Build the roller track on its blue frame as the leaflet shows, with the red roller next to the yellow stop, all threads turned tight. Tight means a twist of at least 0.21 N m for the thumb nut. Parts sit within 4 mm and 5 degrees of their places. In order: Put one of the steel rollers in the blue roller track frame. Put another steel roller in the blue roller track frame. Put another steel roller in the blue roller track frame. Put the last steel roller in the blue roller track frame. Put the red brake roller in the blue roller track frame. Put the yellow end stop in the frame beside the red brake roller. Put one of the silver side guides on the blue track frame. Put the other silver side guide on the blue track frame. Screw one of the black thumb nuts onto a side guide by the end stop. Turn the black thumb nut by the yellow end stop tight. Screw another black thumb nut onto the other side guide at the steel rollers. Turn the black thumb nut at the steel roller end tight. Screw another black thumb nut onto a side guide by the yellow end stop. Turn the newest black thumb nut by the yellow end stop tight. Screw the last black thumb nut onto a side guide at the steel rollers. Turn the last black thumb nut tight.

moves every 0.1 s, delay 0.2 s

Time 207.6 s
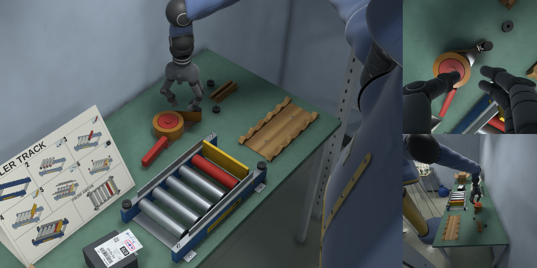C546 R486829614500600500599500486035t500471676i515528678m485528678e582694629

R515498534500481500500
R515498534500481500500
R516499535501481500500
R515498535501481500500
R516498535500481500500
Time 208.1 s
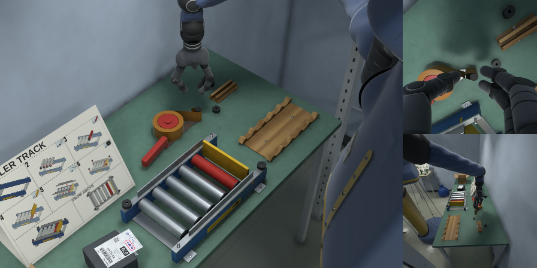C546 R494829633500600500597500522035t500471676i515528678m485528678e591693630

R515498534500481500500
R515499534501481500500
R515500534501481500500
R516503535501481500500e499499500
R517507537501481500500
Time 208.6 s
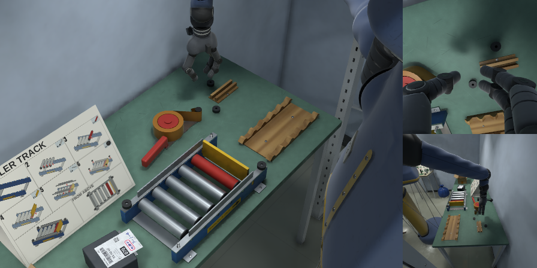C546 R502829652500600500584500555035t500471676i515528678m485528678e597694630

R514515533501483500500
R511527524500487500500
R507530514501492500500
R503525505501496500500
R501514499
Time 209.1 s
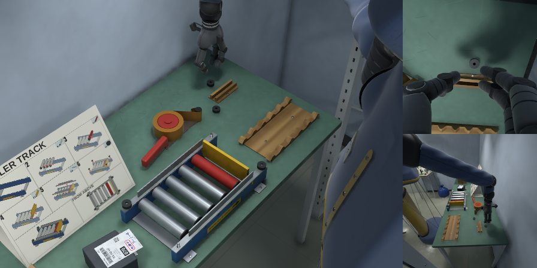C546 R509837670500600499562500578035t500471676i515528678m485528678e595695630

hold
hold
hold
hold
R500506499
